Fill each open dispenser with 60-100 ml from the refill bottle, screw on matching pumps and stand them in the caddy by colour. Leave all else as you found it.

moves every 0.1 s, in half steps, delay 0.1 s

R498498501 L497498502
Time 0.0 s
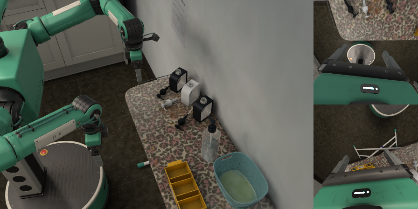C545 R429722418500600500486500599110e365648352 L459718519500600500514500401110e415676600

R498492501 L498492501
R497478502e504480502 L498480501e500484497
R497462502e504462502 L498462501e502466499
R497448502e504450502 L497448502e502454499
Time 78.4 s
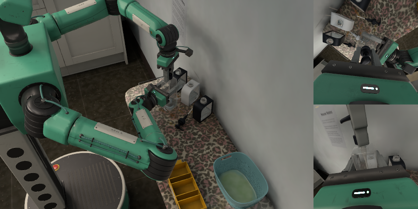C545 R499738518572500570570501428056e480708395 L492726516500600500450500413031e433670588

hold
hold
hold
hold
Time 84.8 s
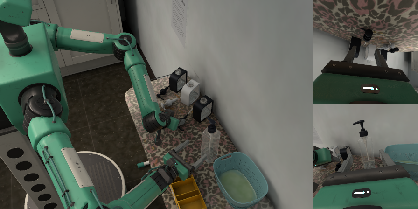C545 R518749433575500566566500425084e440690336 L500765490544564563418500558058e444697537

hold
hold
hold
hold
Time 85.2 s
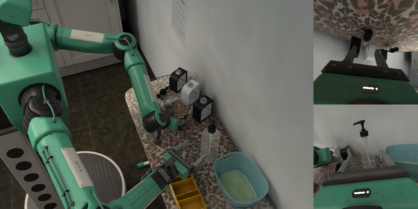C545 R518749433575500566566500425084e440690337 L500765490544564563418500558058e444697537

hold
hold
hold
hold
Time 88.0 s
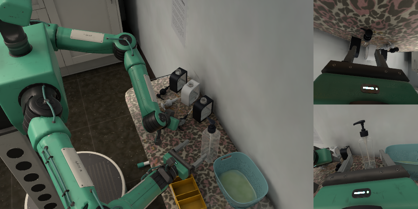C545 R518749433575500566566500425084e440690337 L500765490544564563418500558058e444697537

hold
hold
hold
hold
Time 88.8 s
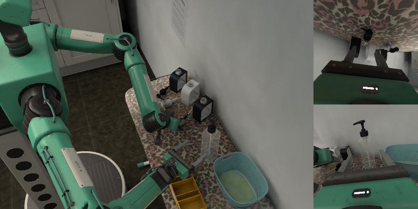C545 R518749433575500566566500425084e440690337 L500765490544564563418500558058e444697537

hold
hold
hold
hold
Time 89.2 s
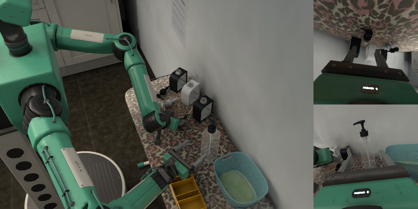C545 R518749433575500566566500425084e440690337 L500765490544564563418500558058e444697537

hold
hold
hold
hold
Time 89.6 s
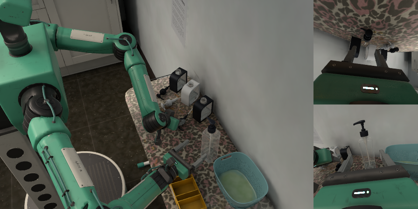C545 R518749433575500566566500425084e440690337 L500765490544564563418500558058e444697537

hold
hold
hold
hold
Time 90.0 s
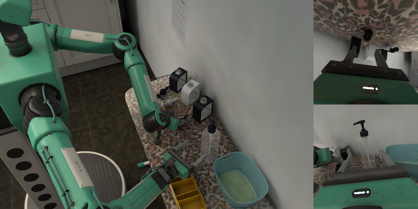C545 R518749433575500566566500425084e440690337 L500765490544564563418500558058e444697537

hold
hold
hold
hold
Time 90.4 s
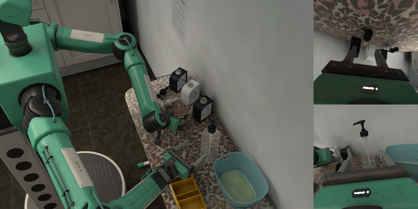C545 R518749433575500566566500425084e440690337 L500765490544564563418500558058e444697537

hold
hold
hold
hold
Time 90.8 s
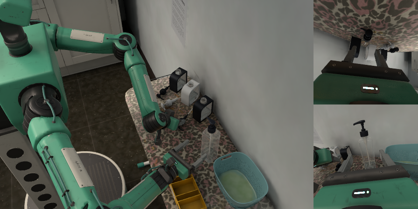C545 R518749433575500566566500425084e440690337 L500765490544564563418500558058e444697537

hold
hold
hold
hold
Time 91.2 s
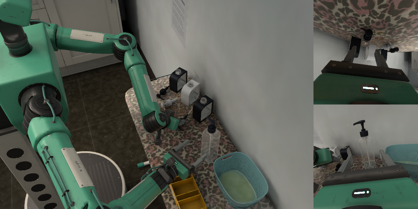C545 R518749433575500566566500425084e440690337 L500765490544564563418500558058e444697537

hold
hold
hold
hold
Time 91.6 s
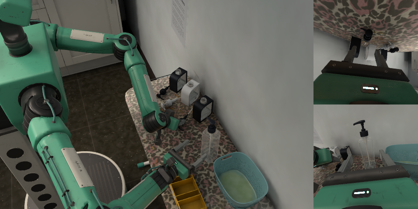C545 R518749433575500566566500425084e440690337 L500765490544564563418500558058e444697537

hold
hold
hold
hold
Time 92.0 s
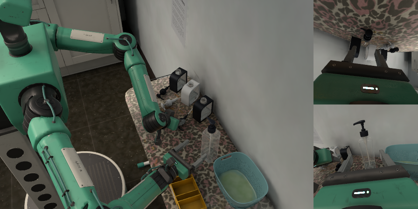C545 R518749433575500566566500425084e440690337 L500765490544564563418500558058e444697537

hold
hold
hold
hold
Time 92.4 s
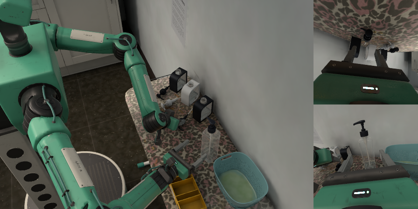C545 R518749433575500566566500425084e440690337 L500765490544564563418500558058e444697537

hold
hold
hold
hold
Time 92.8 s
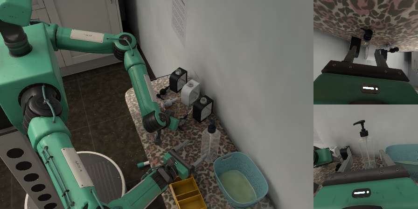C545 R518749433575500566566500425084e440690337 L500765490544564563418500558058e444697537

hold
hold
hold
hold
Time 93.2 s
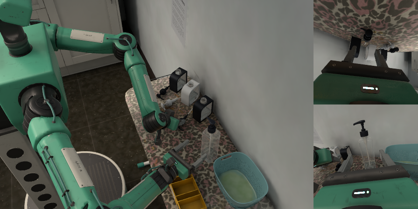C545 R518749433575500566566500425084e440690337 L500765490544564563418500558058e444697537

hold
hold
hold
hold
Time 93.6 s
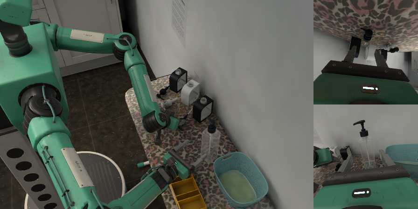C545 R518749433575500566566500425084e440690337 L500765490544564563418500558058e444697537

hold
hold
hold
hold
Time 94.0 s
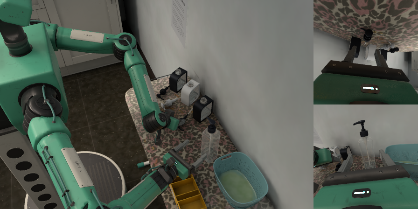C545 R518749433575500566566500425084e440690337 L500765490544564563418500558058e444697537

hold
hold
hold
hold
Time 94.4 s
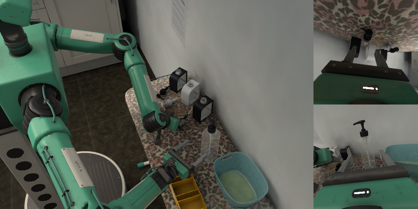C545 R518749433575500566566500425084e440690337 L500765490544564563418500558058e444697537

hold
hold
hold
hold
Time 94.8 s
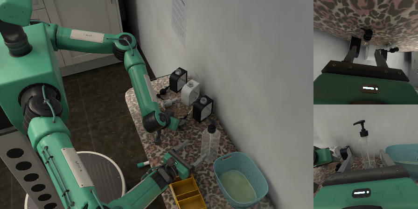C545 R518749433575500566566500425084e440690337 L500765490544564563418500558058e444697537

hold
hold
hold
hold
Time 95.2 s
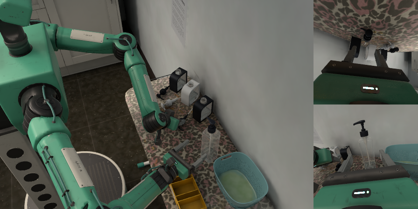C545 R518749433575500566566500425084e440690337 L500765490544564563418500558058e444697537

hold
hold
hold
hold
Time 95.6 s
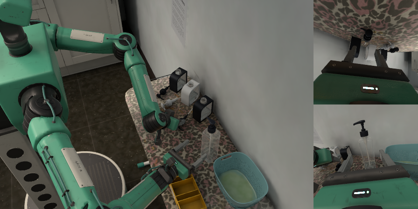C545 R518749433575500566566500425084e440690337 L500765490544564563418500558058e444697537

hold
hold
hold
hold
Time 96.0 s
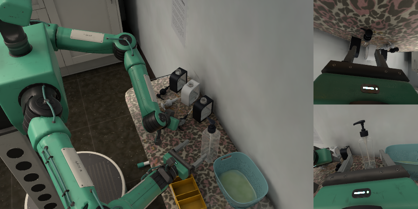C545 R518749433575500566566500425084e440690337 L500765490544564563418500558058e444697537

hold
hold
hold
hold
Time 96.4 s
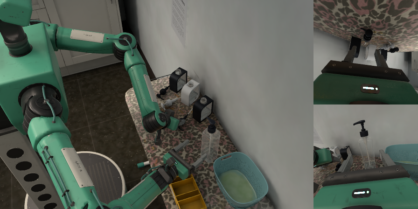C545 R518749433575500566566500425084e440690337 L500765490544564563418500558058e444697537

hold
hold
hold
hold
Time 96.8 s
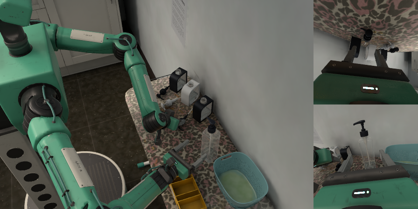C545 R518749433575500566566500425084e440690337 L500765490544564563418500558058e444697537

hold
hold
hold
hold
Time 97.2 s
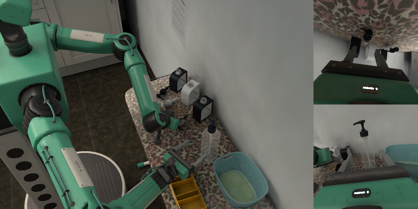C545 R518749433575500566566500425084e440690337 L500765490544564563418500558058e444697537

hold
hold
hold
hold
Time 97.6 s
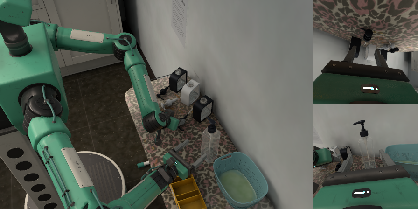C545 R518749433575500566566500425084e440690337 L500765490544564563418500558058e444697537

hold
hold
hold
hold
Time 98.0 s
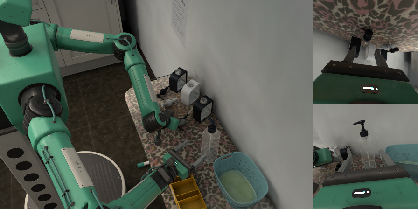C545 R518749433575500566566500425084e440690337 L500765490544564563418500558058e444697537

hold
hold
hold
hold
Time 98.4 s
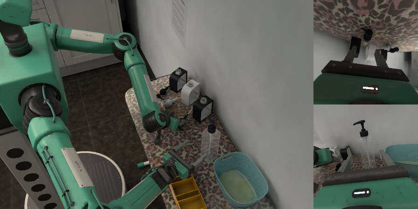C545 R518749433575500566566500425084e440690337 L500765490544564563418500558058e444697537

hold
hold
hold
hold
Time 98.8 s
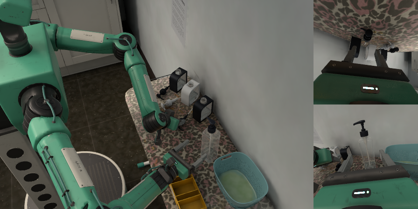C545 R518749433575500566566500425084e440690337 L500765490544564563418500558058e444697537

hold
hold
hold
hold
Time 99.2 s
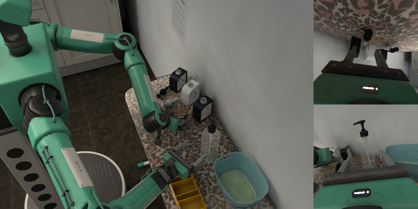C545 R518749433575500566566500425084e440690337 L500765490544564563418500558058e444697537

hold
hold
hold
hold
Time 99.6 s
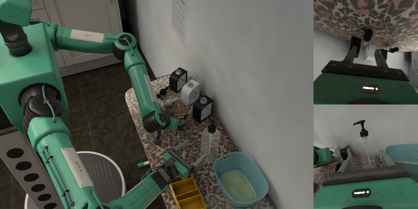C545 R518749433575500566566500425084e440690337 L500765490544564563418500558058e444697537

hold
hold
hold
hold
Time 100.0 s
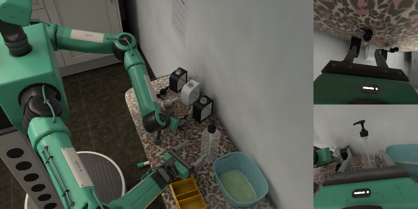C545 R518749433575500566566500425084e440690337 L500765490544564563418500558058e444697537

hold
hold
hold
hold
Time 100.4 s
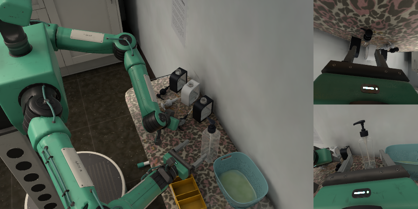C545 R518749433575500566566500425084e440690337 L500765490544564563418500558058e444697537

hold
hold
hold
hold
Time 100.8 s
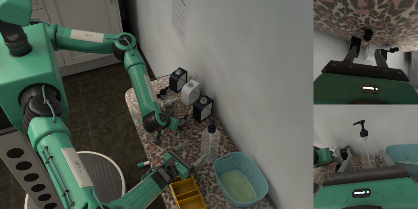C545 R518749433575500566566500425084e440690337 L500765490544564563418500558058e444697537

hold
hold
hold
hold
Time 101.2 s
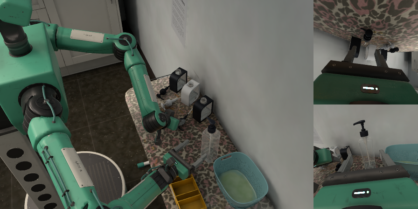C545 R518749433575500566566500425084e440690337 L500765490544564563418500558058e444697537

hold
hold
hold
L500508507
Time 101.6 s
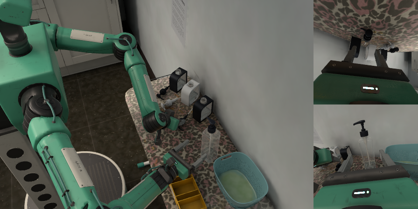C545 R518749433575500566566500425084e440690337 L500765490544564563418500558058e444697537

L505520514
L512540523
L516552531
L517552532
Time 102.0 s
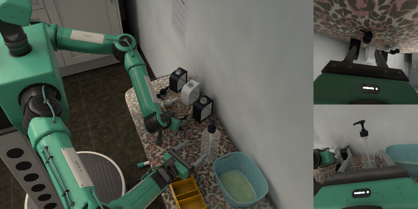C545 R518749433575500566566500425084e440690337 L502771494544564563418500558058e444701538

L517544530
L512532523
L509522518500500500460
L506510511500500500460
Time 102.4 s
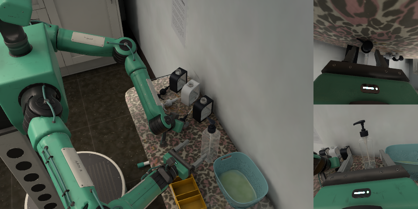C545 R518749433575500566566500425084e440690337 L505780499544564563418500558058e443704539

L501502504500500500460
L497498500499500498468
hold
hold
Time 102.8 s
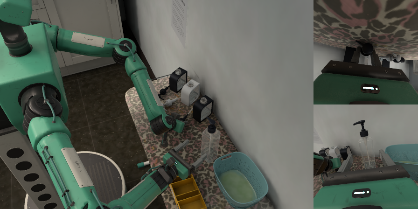C545 R518749433575500566566500425084e440690336 L506781500544564563418500558031e443705539

L497496500498500501500
L494484495497500502500
L489466488494500505500
L480438480489500508500
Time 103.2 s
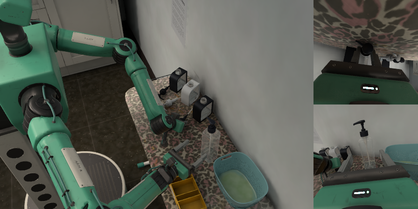C545 R518749433575500566566500425084e440690337 L506780499544565562418500558031e443704540

L470418480483498510500
L464410502474492515500
L463414530466486518500
L463426560460480520500
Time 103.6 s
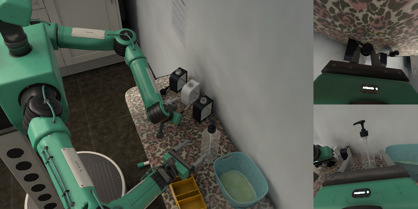C545 R518749433575500566566500425084e440690337 L500763497536578552416502555031e444695553

R496496505 L464438579460478520500
R486496515 L465444586458476521500
R473496530 L465444586458476521500e455494624
R455498554e525510516 L465444586457476520500
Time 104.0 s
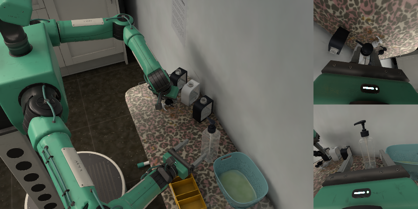C545 R517749435575500566566500425084e440690337 L493752510520592533410504542031e439693574

R440498577500500500492 L466442585458476517500
R444500595498500501500 L464442585455476516500
R454506605496500505500 L464440582454474515500
R477512610495502506500 L463438578453474510500
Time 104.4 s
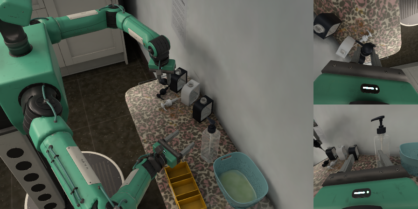C545 R507749449576501565565500424076e446694341 L486740527505600504403504525031e426693598

R500518610493502508500e578540581 L462436576452472509500
R523524608490502510500 L461434574449472506500
R536524605488502511500 L461432574447470502500
R541526602490504513500 L461434572448470501500
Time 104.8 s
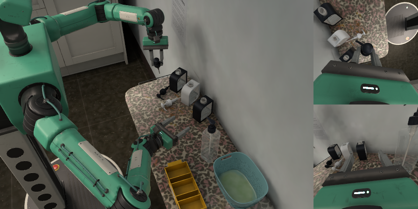C545 R506754472576508564564500423076e461703357 L478726543502595469400504503031e407696617

R540524593490504513500 L463436568451472502500
R530520570492502509500e545506576 L473450550463480500500
R519512546495502506500 L482466533476486501500
R510504520 L491484514488494501500
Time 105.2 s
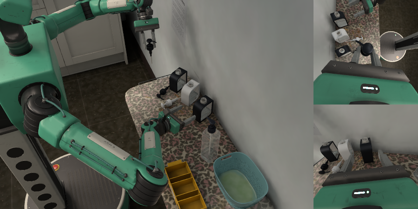C545 R514759492577519561563500422076e472707375 L471714557512580441401501483031e386700628

R504500505498500501500
hold
hold
hold
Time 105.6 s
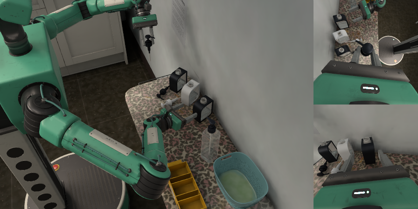C545 R516760495576521561562500422076e474707379 L470712559513576437402500480031e383700630

hold
hold
R499498496 L498498497
L499498496
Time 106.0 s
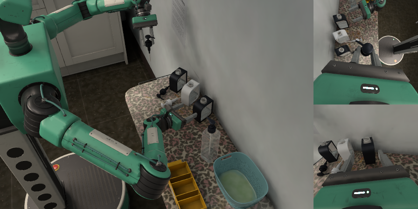C545 R516760495576521561562500422076e474707379 L470712559513576437402500480031e383700630

hold
hold
hold
hold
